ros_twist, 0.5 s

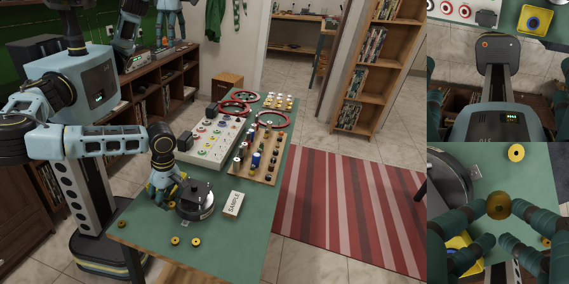R 485 -332 123, 0 0 -100, -52 -86 0, 18, tips 19 -16 131, 19 19 131, -19 8 128, -19 -10 128. L 412 0 510, 0 0 -100, 0 -100 0, 112, tips 19 66 131, 19 -66 131, -19 -66 131, -19 66 131. Base. Camera 702 -811 680, -14 82 -56, 98 19 3

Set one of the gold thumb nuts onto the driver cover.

right_twist: {linear: {x: 0.106, y: 0.172, z: 0.027}, angular: {x: -0.01, y: 0.00, z: -0.07}}
right_gripper: {position: 0.004}
right_thumb: {thumb_x: 0.000, thumb_y: -0.004, thumb_z: 0.000}
right_index: {index_x: 0.000, index_y: 0.008, index_z: 0.002}
right_middle: {middle_x: 0.000, middle_y: 0.007, middle_z: 0.003}
right_ring: {ring_x: 0.000, ring_y: -0.006, ring_z: 0.002}
left_twist: {linear: {x: 0.001, y: 0.000, z: 0.000}, angular: {x: 0.00, y: 0.00, z: 0.00}}
left_gripper: {position: 0.112}
left_thumb: {thumb_x: 0.000, thumb_y: 0.000, thumb_z: 0.000}
left_index: {index_x: 0.000, index_y: 0.000, index_z: 0.000}
left_middle: {middle_x: 0.000, middle_y: 0.000, middle_z: 0.000}
left_ring: {ring_x: 0.000, ring_y: 0.000, ring_z: 0.000}
cmd_vel: {linear: {x: 0.000, y: 0.000}, angular: {z: 0.000}}
